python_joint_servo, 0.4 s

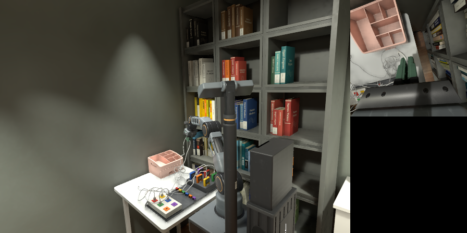R joints 28 33 64 10 59 -24, 615 -269 279, 43 -6 -90, -13 -99 1, 3. Torso joints 400. Base. Camera -495 832 762, 74 -65 -18, -67 -74 -6
arm.servo_j([0.496, 0.580, 1.121, 0.175, 1.025, -0.424])
arm.gripper.move(0.003)
torso.move(0.400)
base.move(0.000, 0.000, 0.000)

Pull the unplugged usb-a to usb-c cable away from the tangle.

arm.servo_j([0.509, 0.552, 1.133, 0.198, 0.939, -0.386])
arm.gripper.move(0.001)
